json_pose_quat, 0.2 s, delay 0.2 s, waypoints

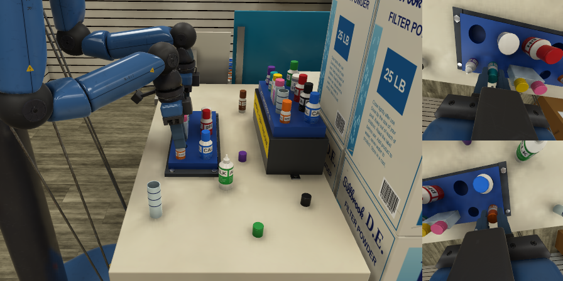R 333 -79 81, 15 -3 -99, -19 -98 0, 22. L 374 127 78, 0 0 -100, -20 -98 0, 22. Base. Camera 235 -916 566, 18 85 -50, 98 -20 1
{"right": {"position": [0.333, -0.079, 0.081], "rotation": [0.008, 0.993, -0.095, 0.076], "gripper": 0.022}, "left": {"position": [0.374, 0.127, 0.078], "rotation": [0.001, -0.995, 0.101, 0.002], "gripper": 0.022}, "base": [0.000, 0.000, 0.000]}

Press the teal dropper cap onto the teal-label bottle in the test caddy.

{"right": {"position": [0.333, -0.078, 0.089], "rotation": [0.008, 0.993, -0.095, 0.075], "gripper": 0.000}, "left": {"position": [0.375, 0.127, 0.086], "rotation": [0.001, -0.995, 0.097, -0.003], "gripper": 0.000}, "base": [0.001, 0.000, 0.000]}
